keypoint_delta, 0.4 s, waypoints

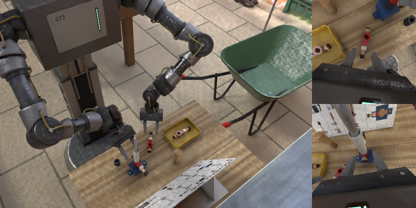R -87 1064 586, 47 71 -52, -74 0 -68, 52. L -4 1099 734, -2 93 -38, -100 0 6, 46. Base. Camera 1169, 2 77 64, 100 -2 0

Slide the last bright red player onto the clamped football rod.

R524535489494494476484493489 L500500500 B500500500
